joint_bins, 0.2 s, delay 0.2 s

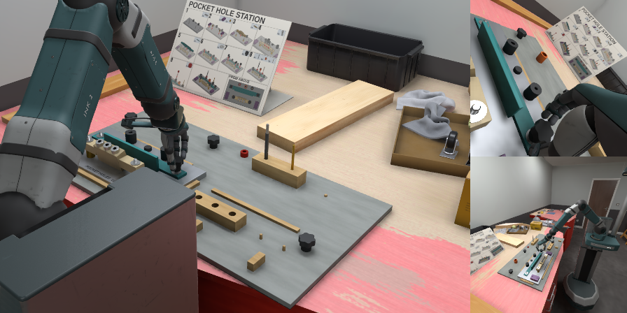R joints 65 42 102 -1 -3, 334 -544 73, -2 -2 -100, 47 -89 1, 41, tips 15 19 124, 24 75 126, 7 75 126. Torso joints 753. Base. Camera -537 294 779, 55 -67 -50, -77 -64 1

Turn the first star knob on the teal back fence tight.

128 128 127 128 130 110 128 128 128 128 128 128 128 128 128 128 128 128 128
